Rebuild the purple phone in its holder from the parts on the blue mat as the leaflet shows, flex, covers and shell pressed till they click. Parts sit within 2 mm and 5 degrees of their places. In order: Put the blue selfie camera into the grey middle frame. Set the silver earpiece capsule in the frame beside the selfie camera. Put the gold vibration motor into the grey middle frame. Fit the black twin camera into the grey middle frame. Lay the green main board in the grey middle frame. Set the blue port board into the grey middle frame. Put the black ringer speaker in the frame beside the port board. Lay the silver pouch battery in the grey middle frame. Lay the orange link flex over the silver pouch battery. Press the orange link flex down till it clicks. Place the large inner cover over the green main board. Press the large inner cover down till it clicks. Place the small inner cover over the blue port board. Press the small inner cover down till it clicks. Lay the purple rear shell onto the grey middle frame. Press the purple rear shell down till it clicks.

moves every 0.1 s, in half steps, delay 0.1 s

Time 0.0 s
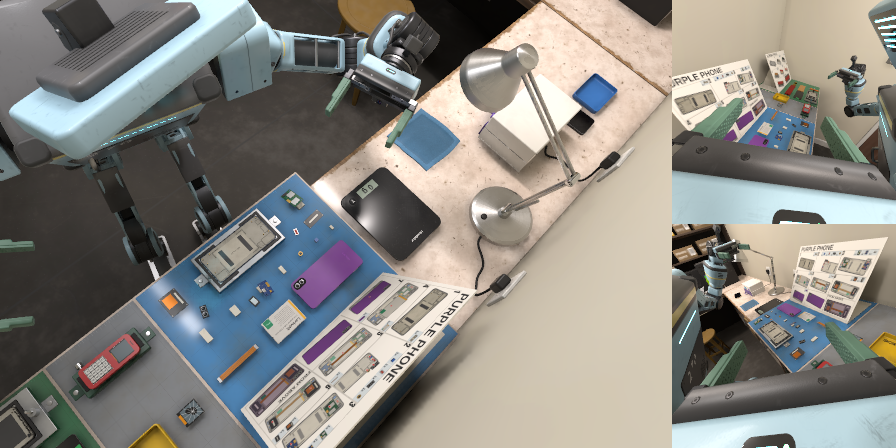C566 R404690301594528521521502402110e327745310 L530673371452515414413502549110e538726460

hold
R500496500e492492501 L500496500
R500484502e479476505 L498484502e500486498
R498470502e471458507 L498468502e500472498
R498456500e470444505 L498456502498500498500e502460500
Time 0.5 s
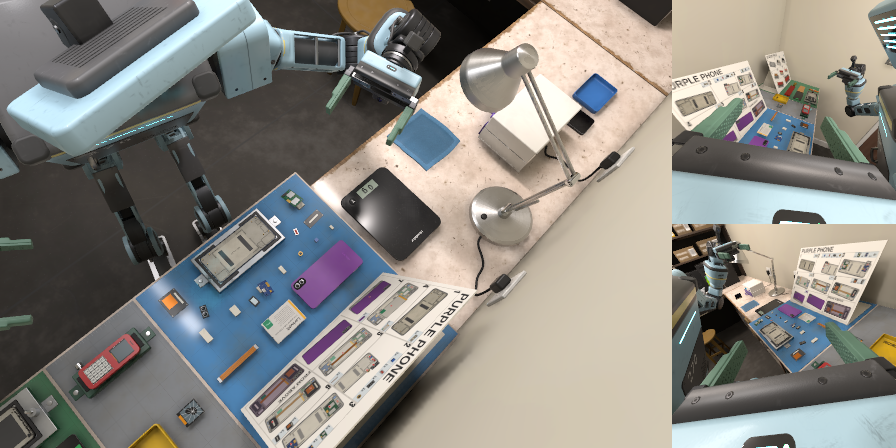C566 R404688301594528521521502402110e325743310 L529670371452514414413502549110e539725460

R500448500498500498500e472436501 L500446502e504450501
R500450500e478442504 L500450500e502452502
R500458500e487452508 L500460500e498460500
R498458500e487450508 L500458502e498458500
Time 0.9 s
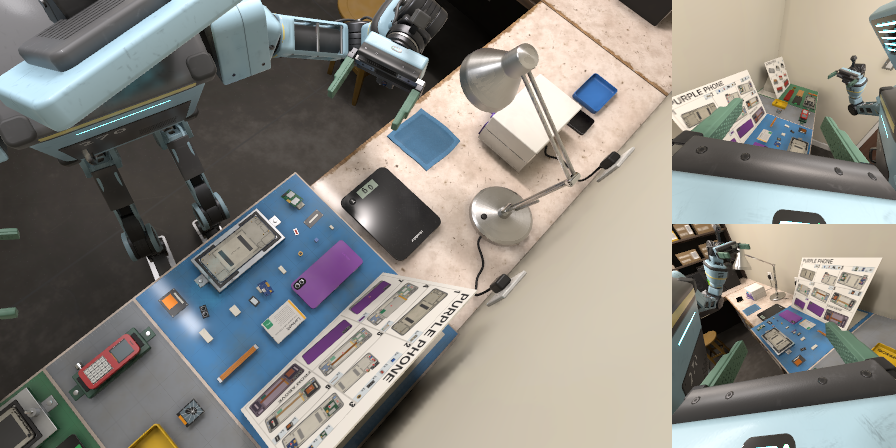C566 R403676301594527521521500402110e319730311 L529659371452514414413503549110e539715460

R498456500e487448506 L500456502e498456502
R500460502e489452508 L498460500e496458503
R500460502e490452512 L498460500e494460503
R500460500e488448512 L500460500e494458503
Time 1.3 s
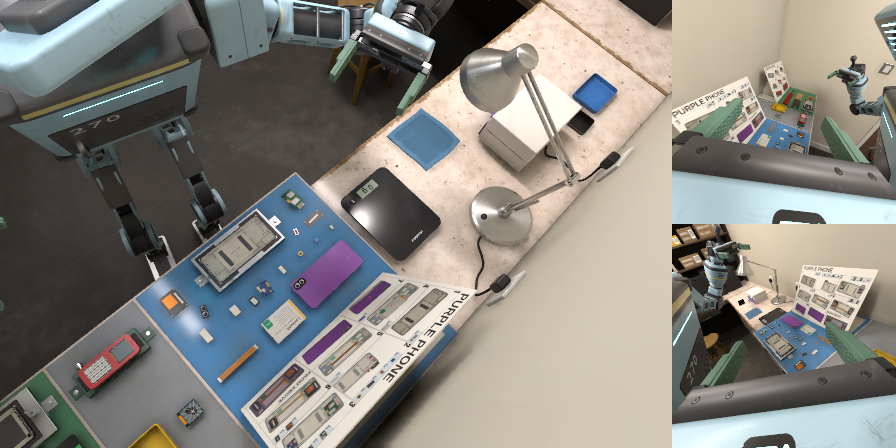C566 R403667302594527521521500402110e316718312 L529650372452514414413503549110e539705461

R500460500e488448514 L502460500e495458505
R500464500e486450516 L502464500e493458505
R502472498e485452519 L502472498e489462508
R501484496502500502500e485460523 L503484495e487470508
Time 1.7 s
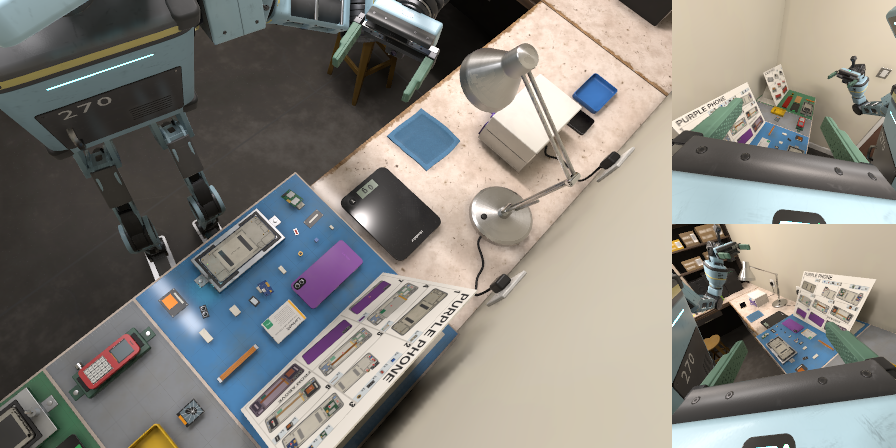C566 R403658302594527521521500402110e314707315 L529641372451514414413503549110e537695461

R501500496e486478516 L503500495502500502500
Re491492506 L501506496
hold
hold
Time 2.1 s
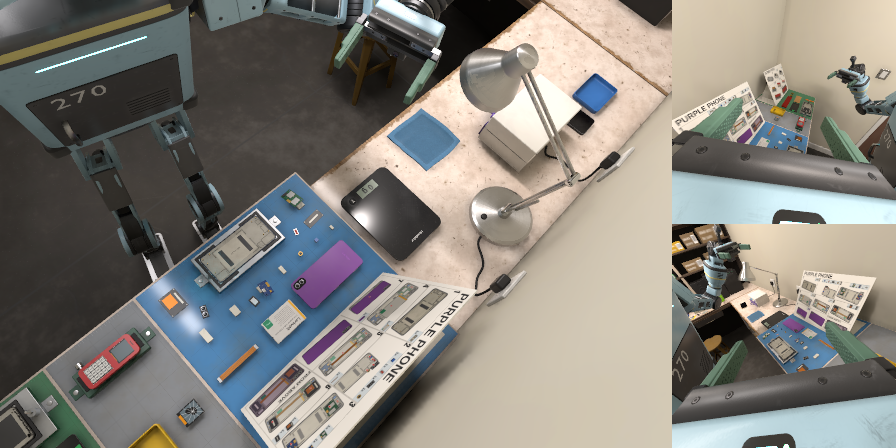C566 R404658301594528521521502402110e311702319 L530641371451514414413501550110e536692462

hold
R500498500
B495495500
B487487500
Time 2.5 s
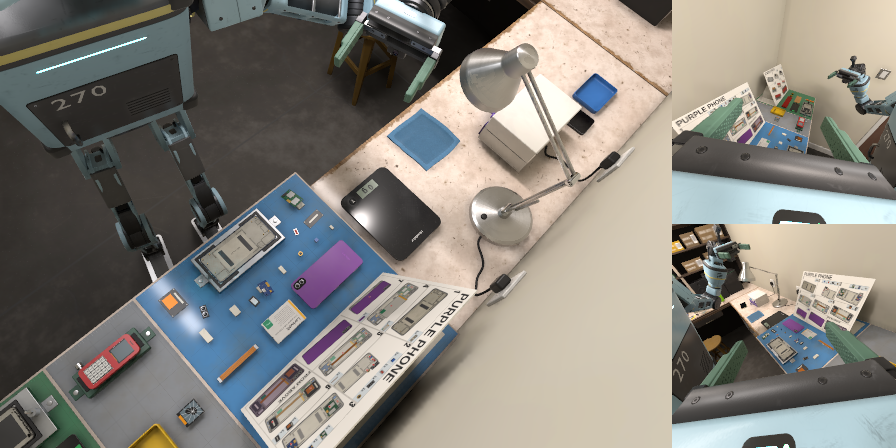C566 R404658301594528521521502402110e311702319 L530641371451514414413502549110e536692462

B479479500
L488494504 B474474500
B473473499
B477477499
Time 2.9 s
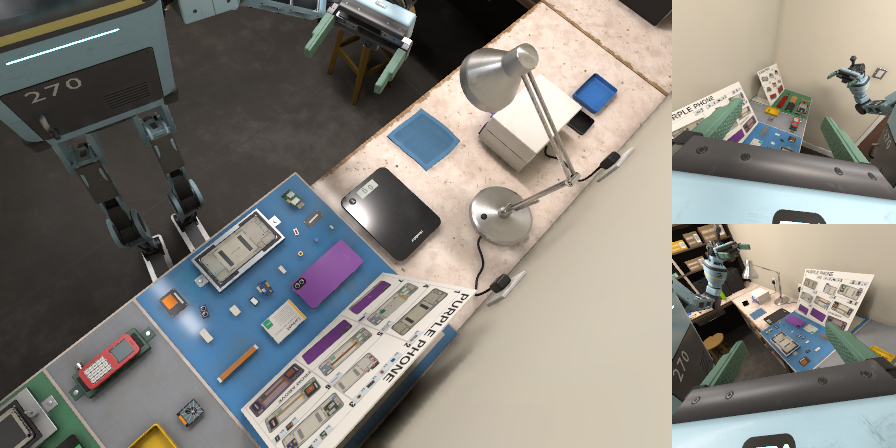C566 R387658305594527521521501402110e295702323 L513640375451514414413502550110e520692466

B484484500
B492492500
hold
hold
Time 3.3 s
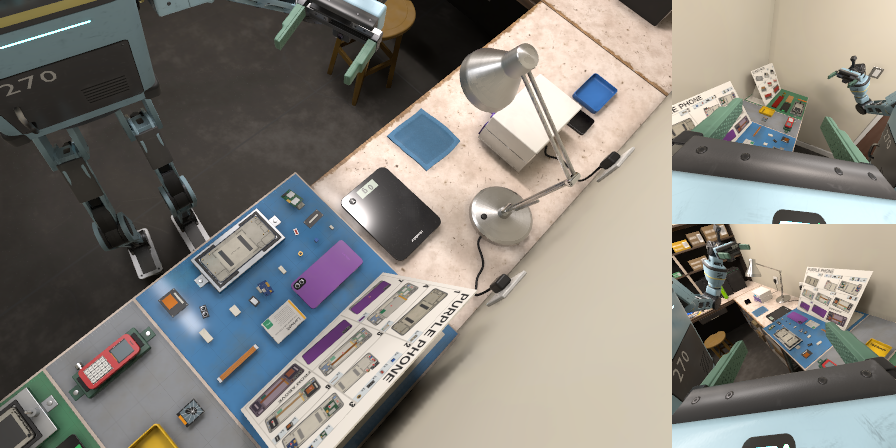C566 R381658307594527521521501402110e289702324 L507640376451514414413502550110e514692468

hold
hold
hold
hold
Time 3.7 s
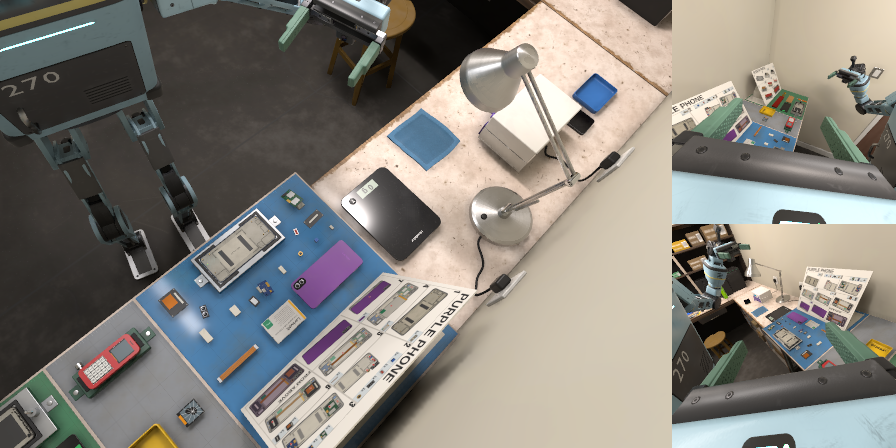C566 R382658307594528521521502402110e289702324 L508641376451514414413502550110e515692467

hold
L503512495
L503528491502498500500
L504546485504492497500
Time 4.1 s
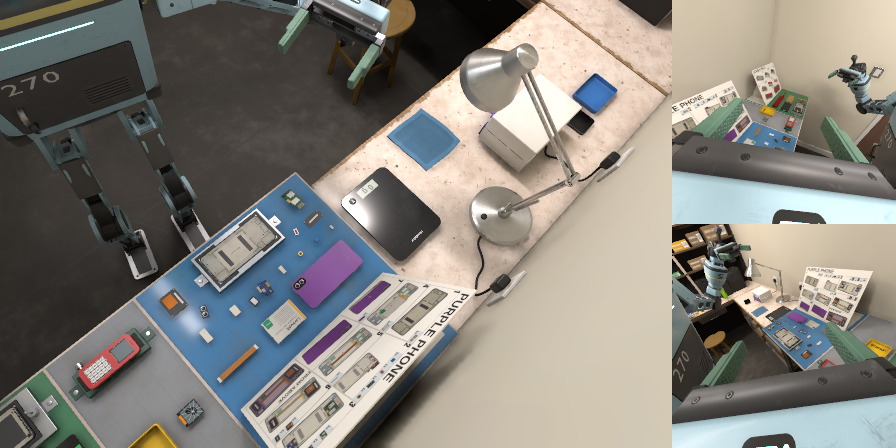C566 R382658307594528521521502402110e289701324 L508644375452515414413501549110e514694467

L505562479506488497500
L508576474510482496500
L508588472513478494460
L508594472517474493460
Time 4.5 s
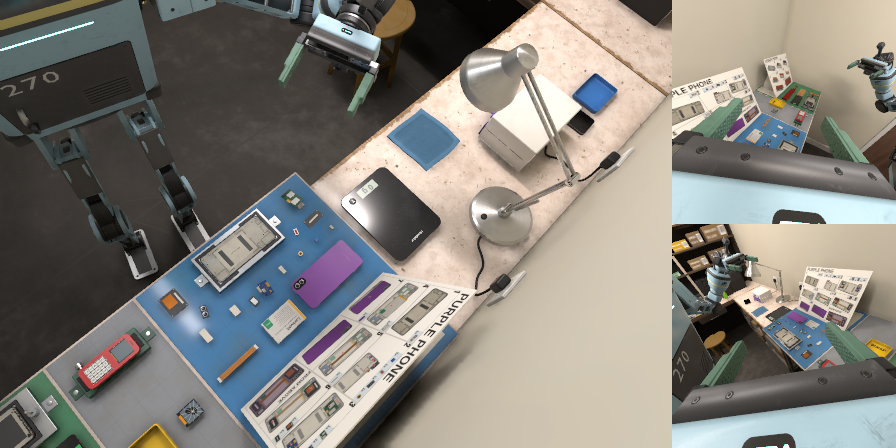C566 R382658307594528521521502402110e289701324 L510658370462521410408501539110e510699469

L508594472519470495460
R500500500 L506594473519468495460
L506596475521468495460e483510519
L506594477522466496461
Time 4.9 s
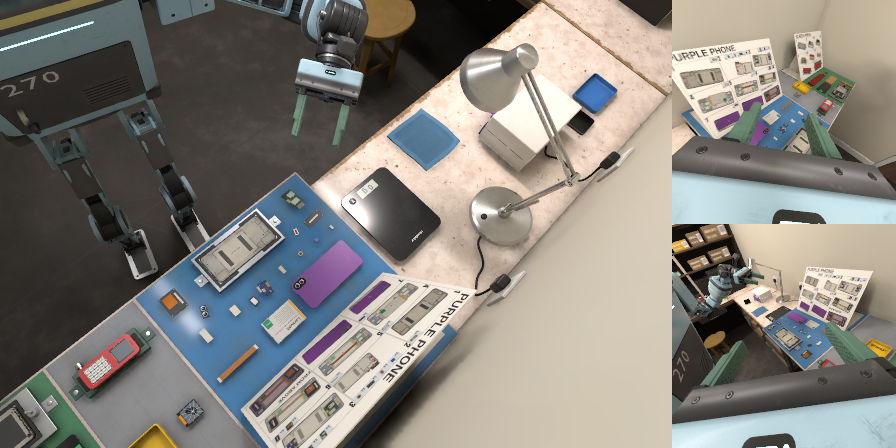C566 R382658307594528521521501402110e289701324 L511679364484536408402501518054e505702476

L508596476522464498500
L508596476524462500500
L509596478525462502500
L511596478525460504500
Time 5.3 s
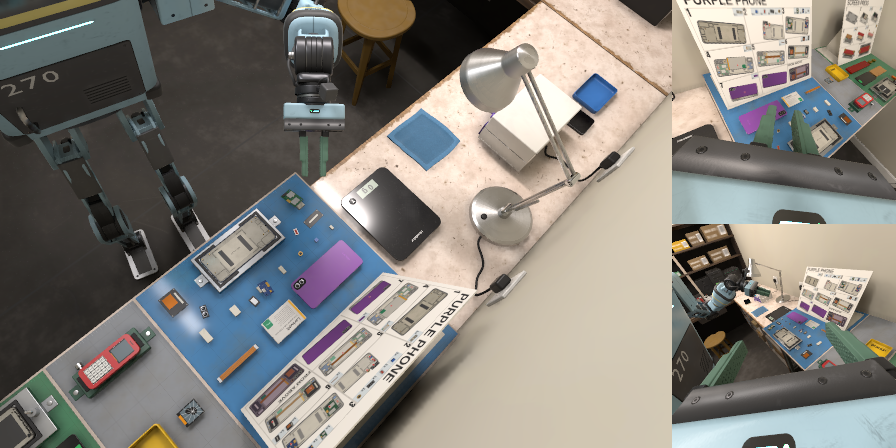C566 R382658307594528521521502402110e289701324 L513700359509552415401501490022e503705476

L511596480525458506500
L509596480526458508500
L509596482524458510500
L510594484524460510500
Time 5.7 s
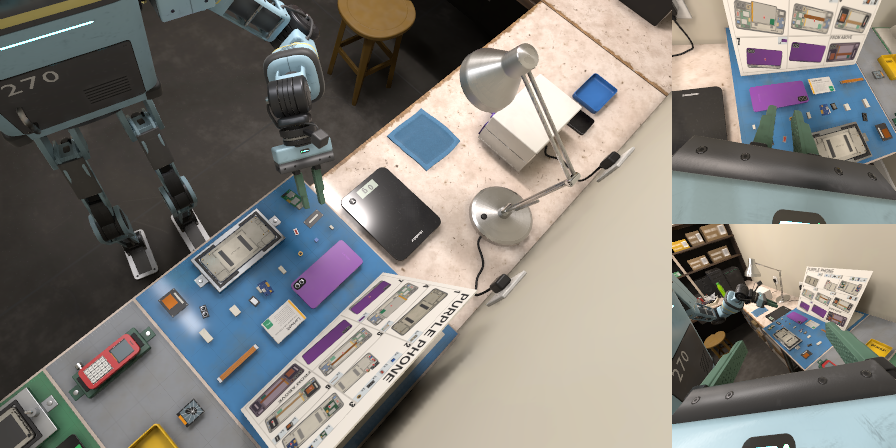C566 R382658307594528521521502402110e289701324 L515722355530568433409500460022e500714464

L510592484522460513500
L508580487518464513500
L507562491514472510500e487516459
L505542495509482507500e504500477
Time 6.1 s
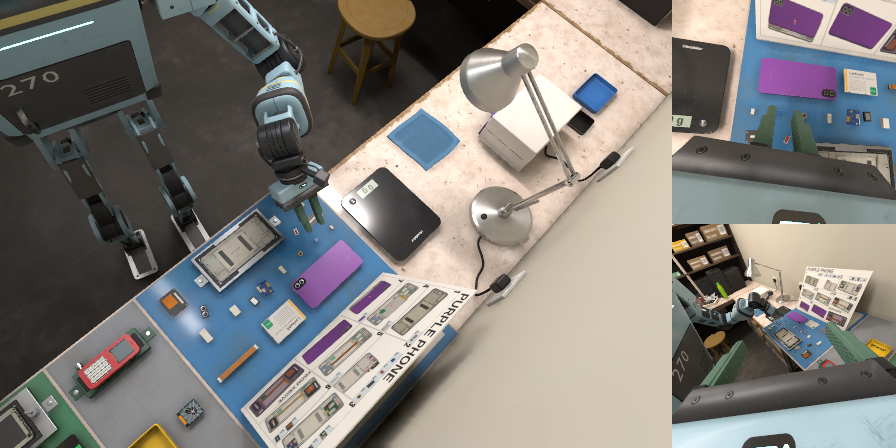C566 R382658306594528521521502402110e289701324 L516741352538580454424500436022e493723450

L502526498505488505500e510492488
L500512500503494504500e512490496
L500506500e512490500
Le508494501
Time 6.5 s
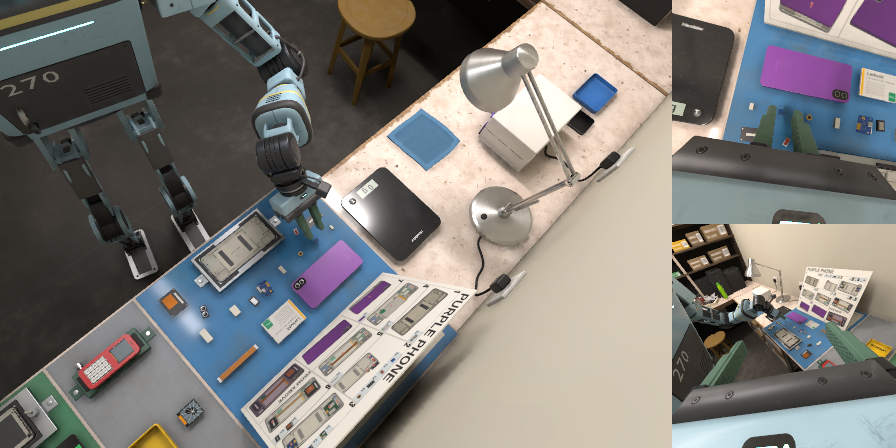C566 R382658307594528521521501402110e289702324 L517746351539583460429500430022e495722447

hold
hold
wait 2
L504508497500500500494
L507516495502498500500
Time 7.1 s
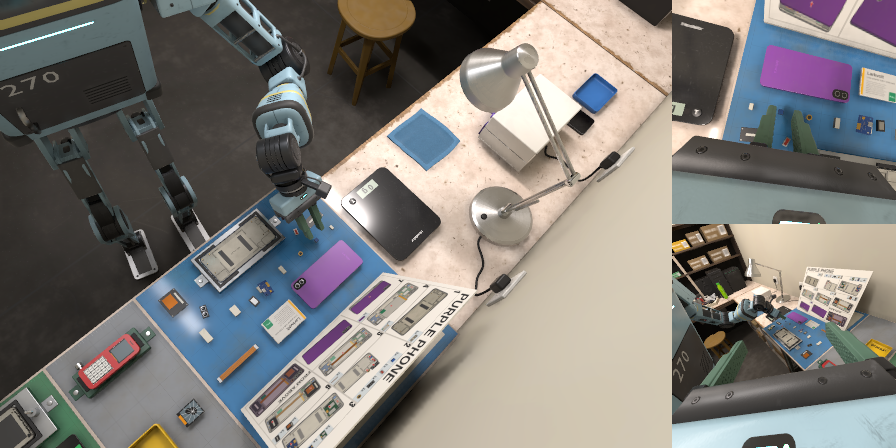C566 R382658307594528521521501402110e289702324 L517746351539583460429500430022e495722447

L509520492502498502500e503496495
L511522492e510492496
L509522494e512492500
L505520495e510492498
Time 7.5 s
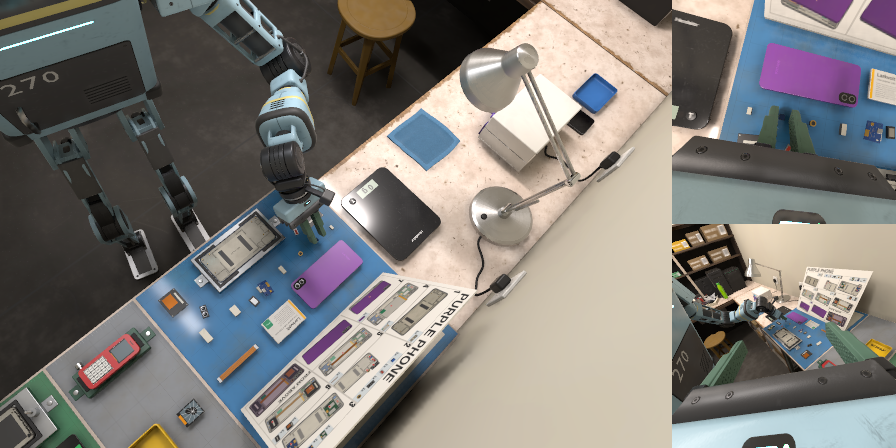C566 R382658306594528521521502402110e289701324 L519751349539584462429500429016e496721446

L506512497500500500500
L502508500
hold
L500502500
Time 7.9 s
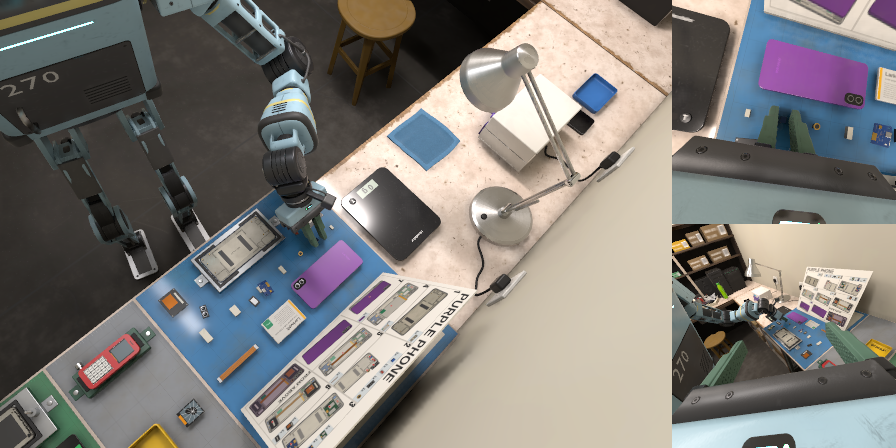C566 R382658307594528521521501402110e289701324 L520754349539584462429500429016e497720446

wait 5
L500500500500500500497
hold
L500500500500500500497
hold
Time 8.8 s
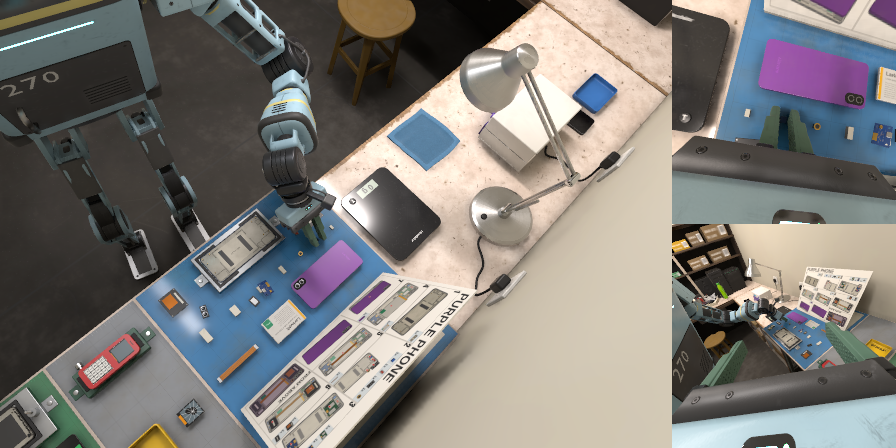C566 R382658307594528521521501402110e289701324 L520754349539584462429500429013e497720446

L500500500500500500497
hold
hold
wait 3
L498488500
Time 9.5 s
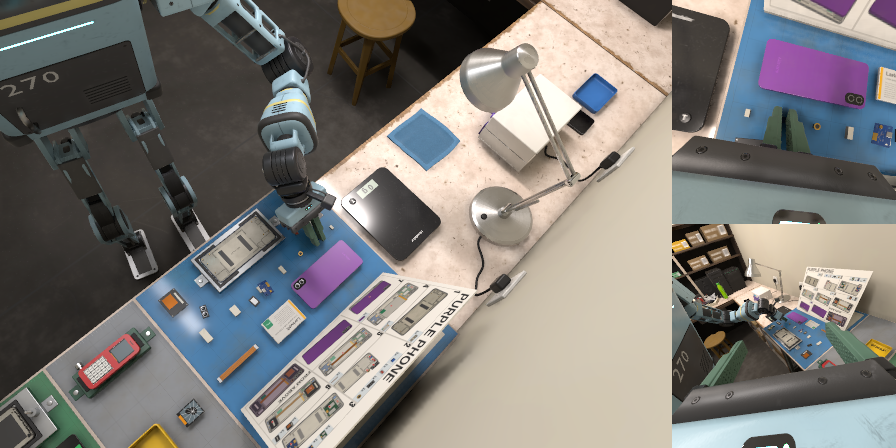C566 R382658307594528521521501402110e289701324 L520754349539584462429500429008e497720446

L494476501
L475470506
L449470512
L424482518e503498506
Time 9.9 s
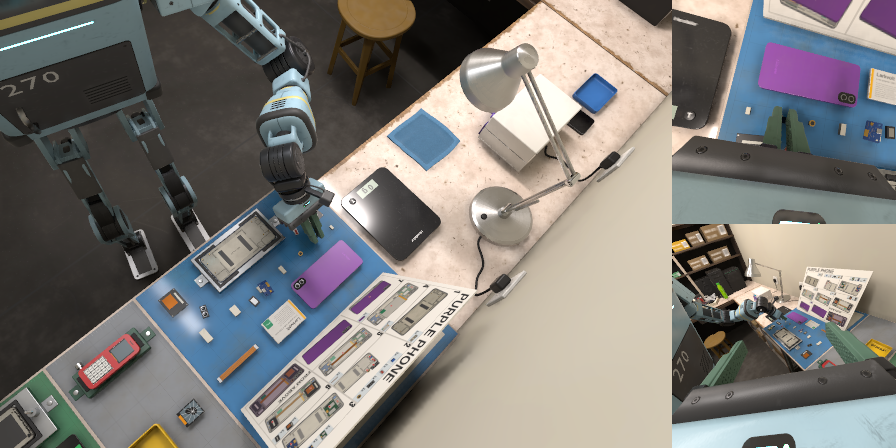C566 R382658307594528521521501402110e289701324 L517749349539584461430500429008e497720446

L410494523e525478506
L407500525e540462498
L413502524502500502500e544456485
L426504520e537458476
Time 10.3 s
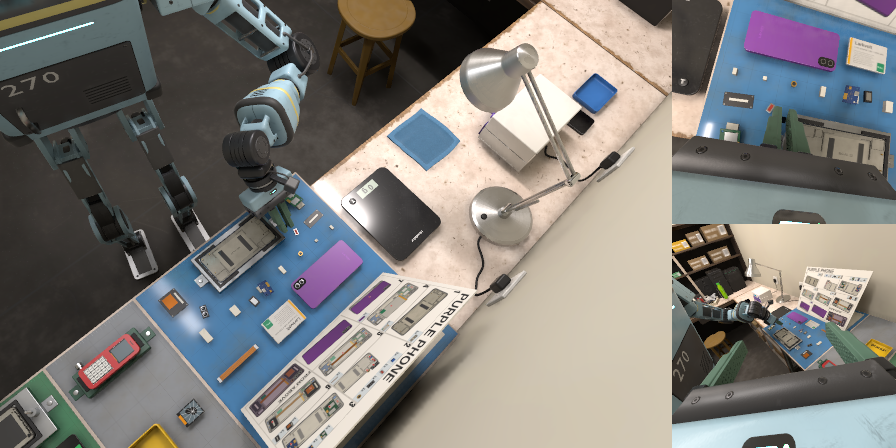C566 R382658307594528521521502402110e289702324 L499746354540583461430500429008e502716447

L444504515e528466475
L467508509e519476481
L489512506e513486492
L498508502e508492497
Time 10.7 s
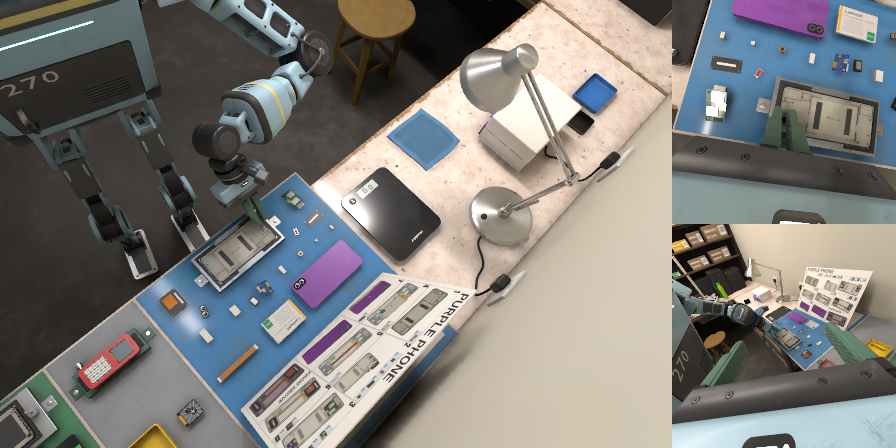C566 R382658307594528521521502402110e289702324 L486747357539584462429501429008e508709442

Le502496498
hold
L500500498
hold
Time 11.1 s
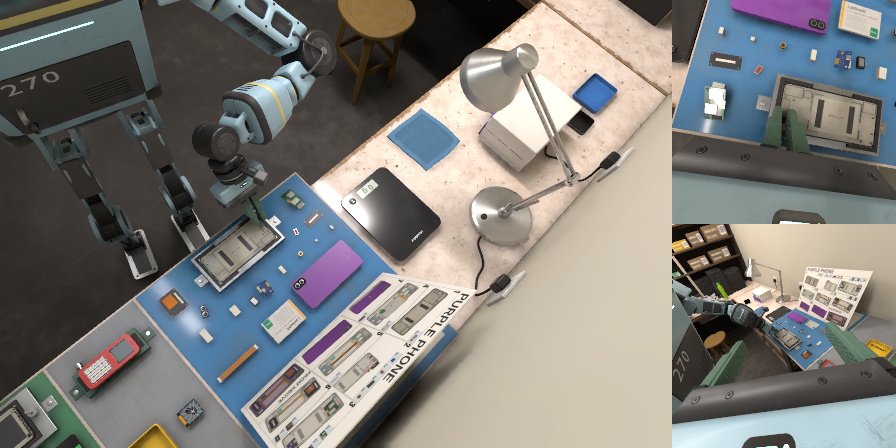C566 R382658307594528521521501402110e289701324 L486748357539584462429501429008e509708441

hold
hold
L500502500e506494497
L500506498498500500500e509488494
L500508498e507488495
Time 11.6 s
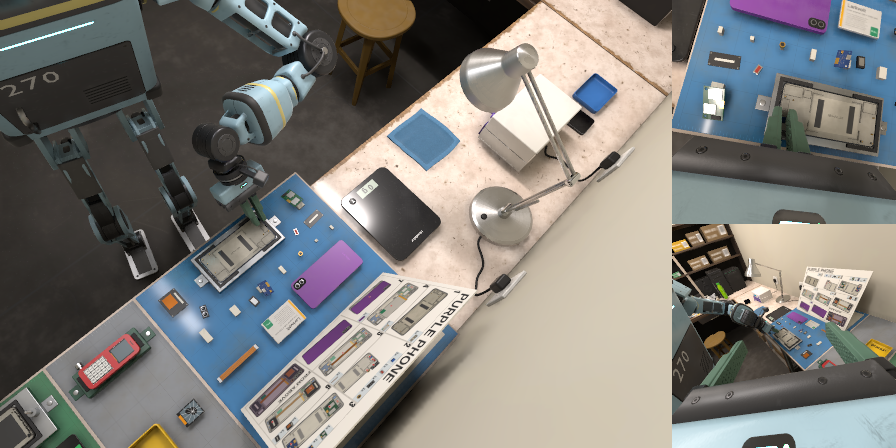C566 R382658307594528521521502402110e289702324 L485749357539584461429500429008e510707441

L500508500e506492497
L500506502e504494497
L500504500e502496498
hold
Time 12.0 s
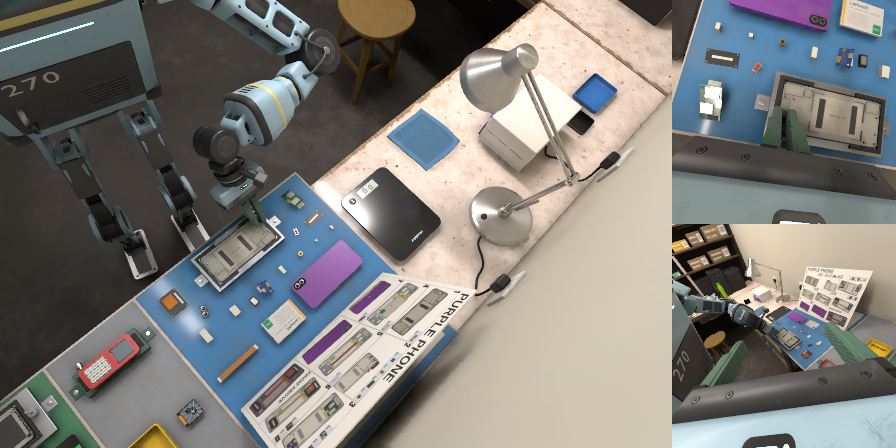C566 R382658307594528521521501402110e289701324 L486750357539583461429500429008e511705440

L500502500
hold
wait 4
L500502500500500500505
hold
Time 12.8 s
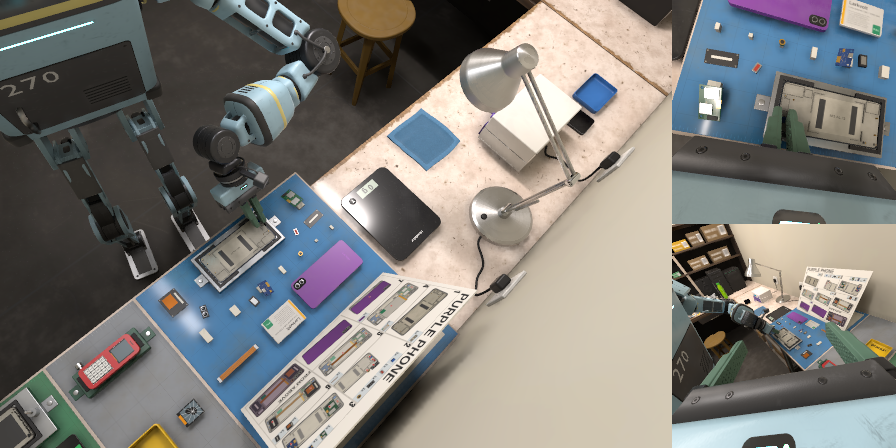C566 R382658307594528521521502402110e289702324 L486750357539583461429500429008e511705440

hold
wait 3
L502492502
L508484501502504500500
L520484499500510500500
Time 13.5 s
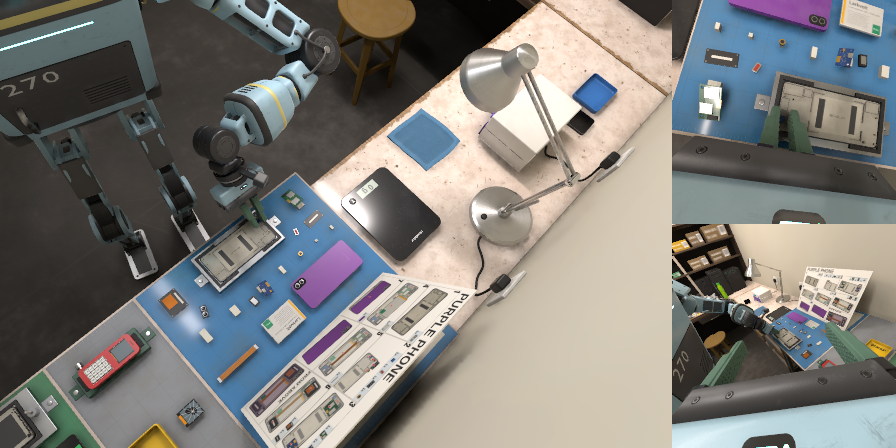C566 R382658307594528521521502402110e289702324 L486749357539583461429500430013e511704441

L532488499500518500500
L543494501502524502500
L551496500502528502500
L551498500500528502500
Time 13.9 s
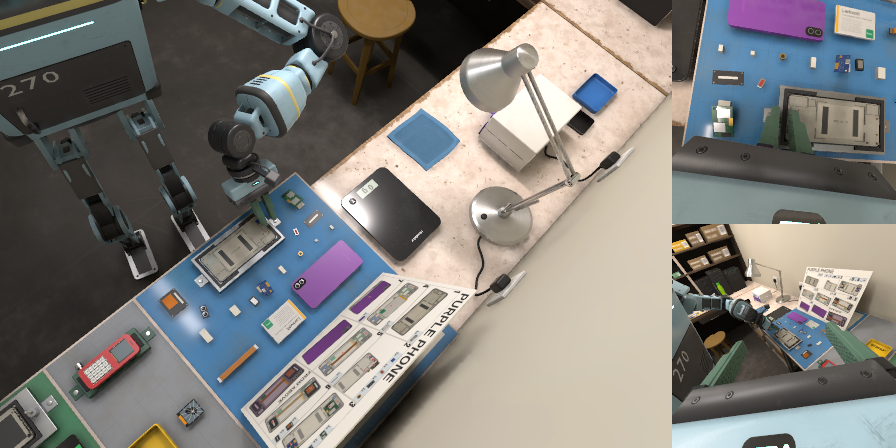C566 R382658307594528521521501402110e289701324 L494747357532584457419501441013e516695449

L547498501500526502509
L541498502500522500500
L531498501500518500500
L518502501500512500500
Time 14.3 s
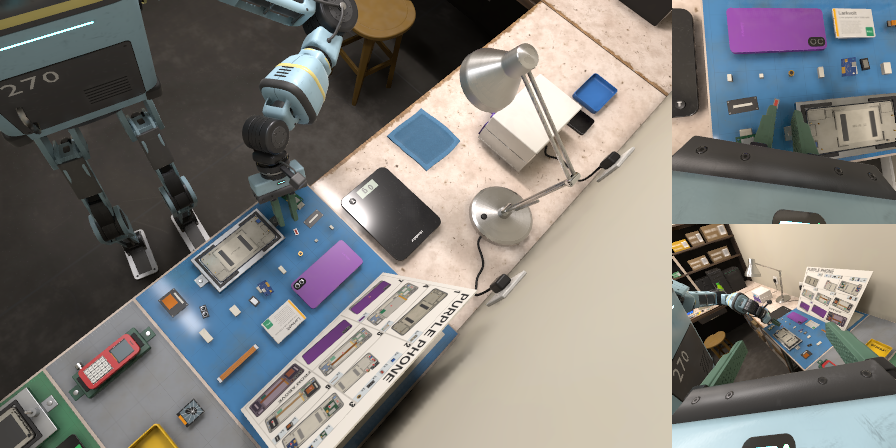C566 R382658307594528521521501402110e289701324 L502747357524584452410500456022e519689454

L510502500
L504502499
hold
L500500500500502502500
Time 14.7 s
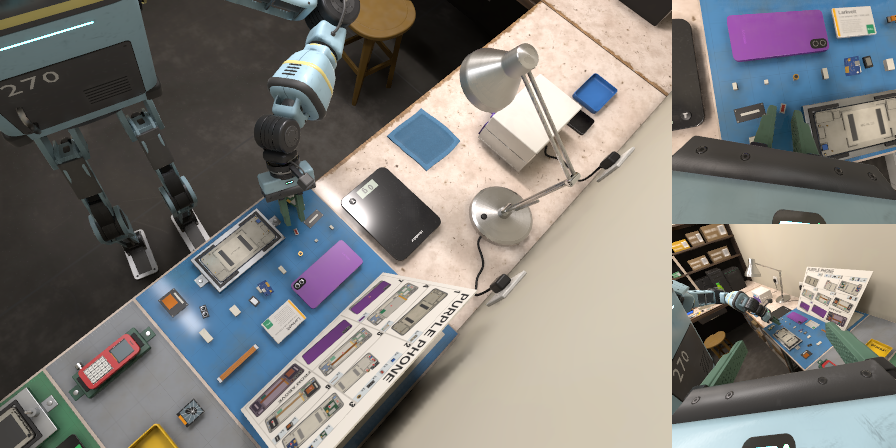C566 R382658307594528521521502402110e289702324 L505747357521584451408500461022e519687456

L500500500
hold
hold
hold
L503508493500500498494
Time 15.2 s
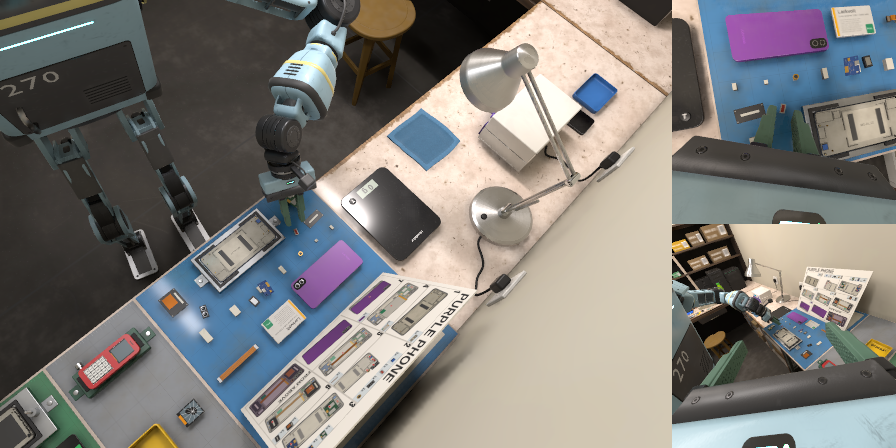C566 R382658307594528521521501402110e289701324 L505747357520585451408499462022e519687456

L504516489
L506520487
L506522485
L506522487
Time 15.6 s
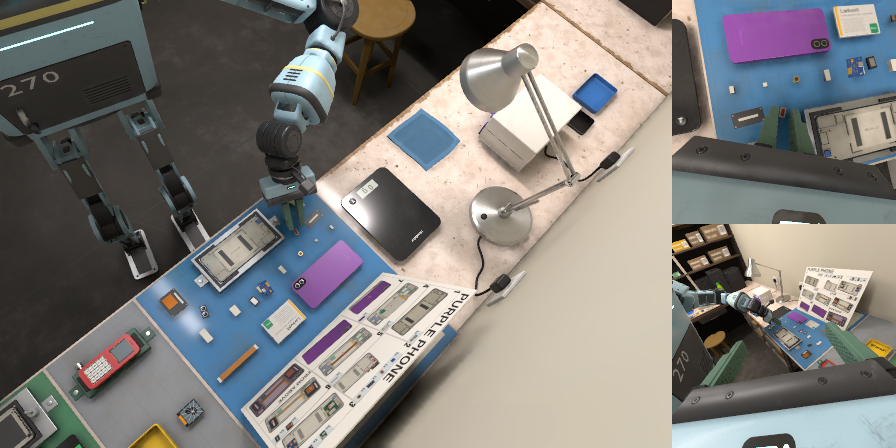C566 R382658307594528521521502402110e289701324 L506750355521584451408500462016e519689454

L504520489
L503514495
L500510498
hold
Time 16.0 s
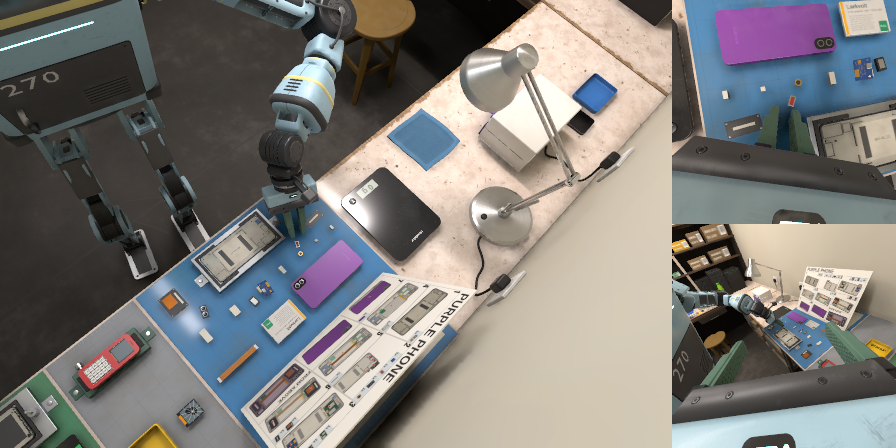C566 R382658307594528521521502402110e289701324 L507754353521585451408500462016e518691452

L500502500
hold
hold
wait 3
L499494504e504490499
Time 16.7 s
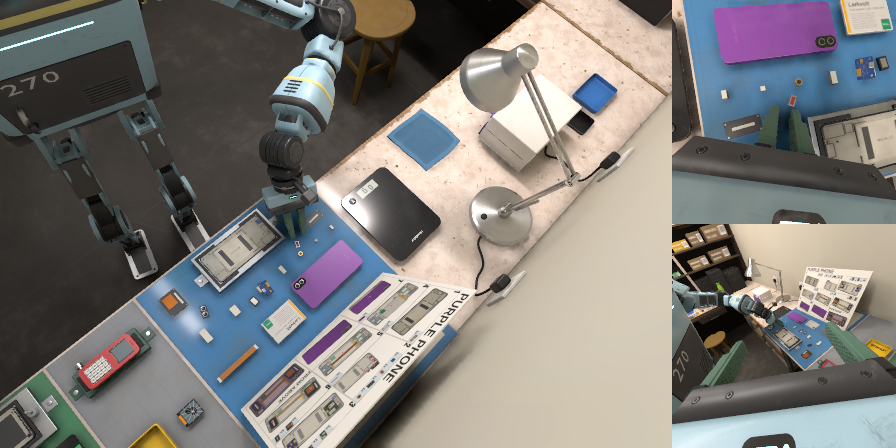C566 R382658307594528521521501402110e289701324 L507755353521585451408500462016e518692452

L497486509
L495482509
L495484509
L497482509
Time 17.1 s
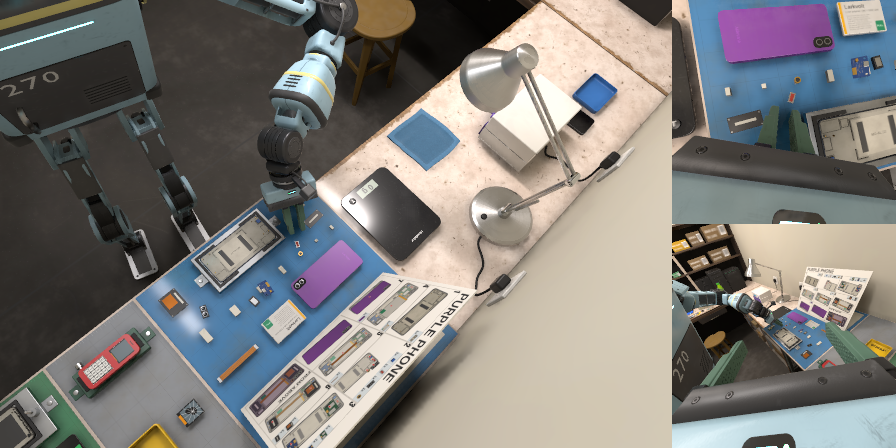C566 R382658307594528521521501402110e289701324 L506752354521584451408500462016e519690453

L497482509
L495486509
L497488507
L499492504
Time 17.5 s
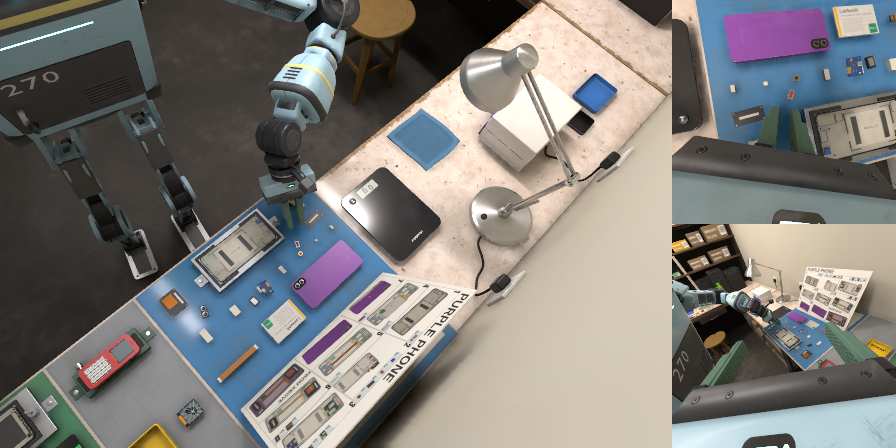C566 R382658307594528521521502402110e289701324 L506749356521584451408500462016e519688455

L498496502
L498498502
hold
hold
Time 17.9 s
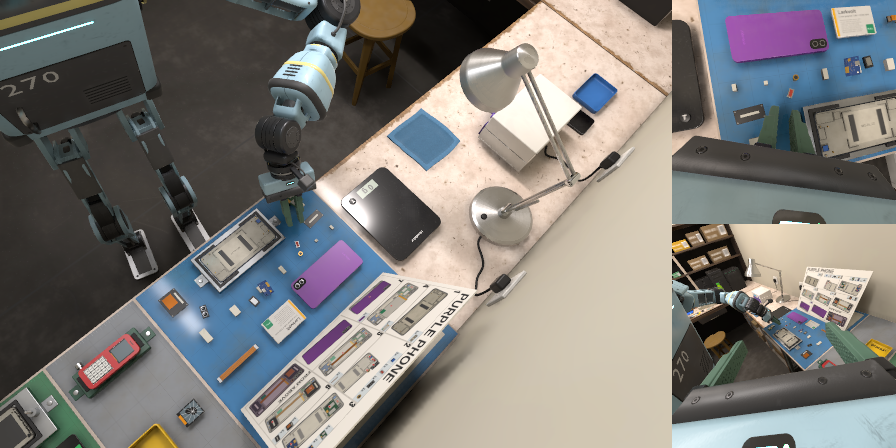C566 R382658307594528521521502402110e289702324 L505748357521584451408500462016e519687456

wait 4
L501498492500504500500
L503496483500506500500
L505496471500510498500
L504498465498514498506
